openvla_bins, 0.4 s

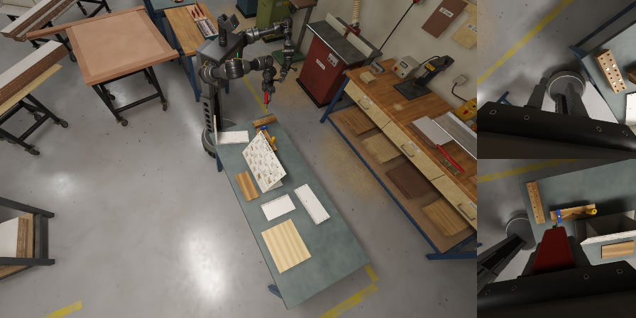R 220 -470 1499, 7 46 89, 44 78 -44, 42. L 410 -729 1847, -3 47 88, -43 79 -44, 35. Base. Camera 1575, 4 -48 -88

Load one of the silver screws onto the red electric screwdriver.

122 116 205 127 125 135 75 128 128 128 128 128 128 81 128 128 128
